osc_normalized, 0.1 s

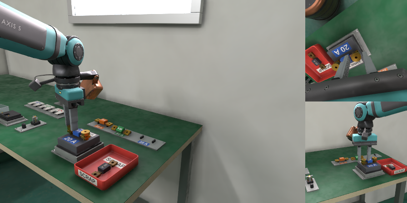R 663 6 86, -1 0 -100, 56 83 -1, 34. Camera 163 -385 359, 92 24 -31, 27 -96 4

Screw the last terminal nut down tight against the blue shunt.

[-0.002, 0.000, 0.000, 0.004, -0.003, 0.333, 0.38]
